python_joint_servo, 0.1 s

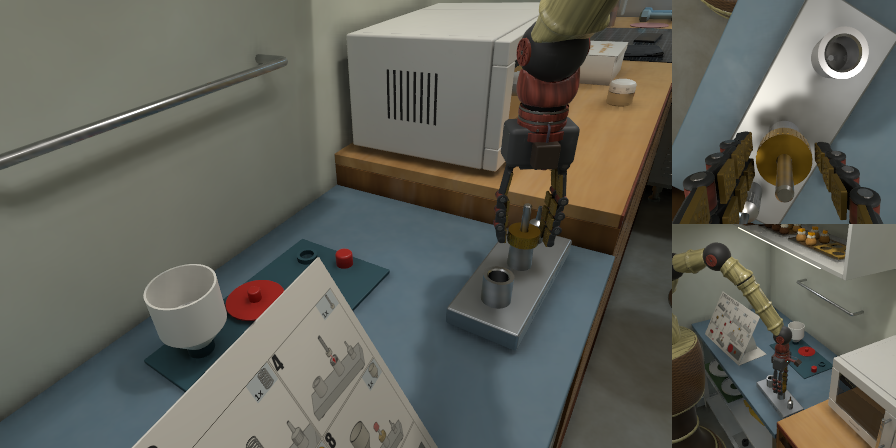R joints 63 28 35 81 0 36 -168, 301 -537 105, 0 0 -100, 97 26 0, 57. Torso joints 254. Base. Camera 339 135 524, 34 -78 -53, -93 -35 -8
arm.servo_j([1.104, 0.490, 0.609, 1.419, -0.002, 0.623, -2.935])
arm.gripper.move(0.057)
torso.move(0.254)
base.move(0.000, 0.000, 0.000)

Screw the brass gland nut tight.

arm.servo_j([1.105, 0.486, 0.613, 1.424, 0.002, 0.612, -2.938])
arm.gripper.move(0.044)
